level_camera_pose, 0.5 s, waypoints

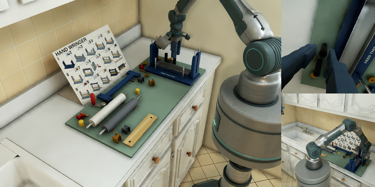R 191 771 1423, 0 100 0, -54 0 -84, 28. Base. Camera 852, -1 60 80, 100 2 0
R548693606500600500446500416028 B500500500

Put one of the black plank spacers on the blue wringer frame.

R548697606500600500446500416028
